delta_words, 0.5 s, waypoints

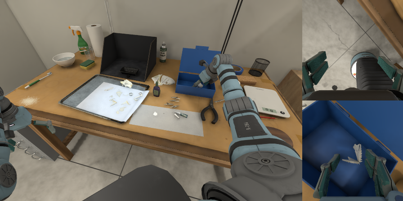R 290 461 636, -6 87 49, 89 -18 43, 65. L -453 456 267, 0 100 0, 86 0 51, 120. Camera 495, 0 68 73, 100 0 0

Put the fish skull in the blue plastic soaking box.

R left 20 up 60 tipnear 1 L right 0
